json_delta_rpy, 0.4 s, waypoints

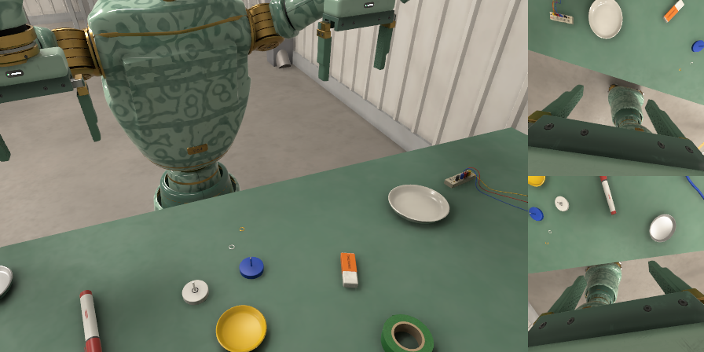R 503 -268 217, 0 0 -100, 0 -100 0, 110. L 517 240 243, 0 0 -100, 0 -100 0, 110. Camera 1034 -153 459, -75 31 -58, 40 92 -4

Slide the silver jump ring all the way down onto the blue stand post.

{"left": {"position": {"x": 5.0, "y": -14.4, "z": -7.3}, "grip": 0.79}}
